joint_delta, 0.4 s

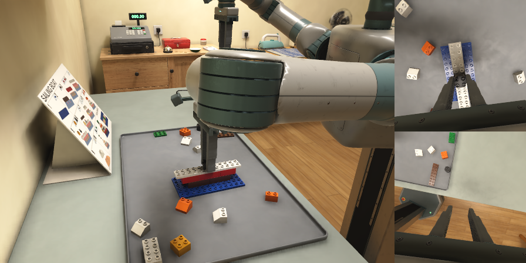R joints 135 70 -104 120 -63 106 32, 420 -399 1092, 0 0 -100, 35 -94 0, 43. L joints 100 32 -102 123 94 -80 111, 482 107 870, 0 0 -100, 35 -94 0, 30. Torso joints 608. Camera 487 804 1295, 3 -91 -42, -100 -4 0

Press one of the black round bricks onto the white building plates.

R500499500499501501500500 L499499501496506498496513
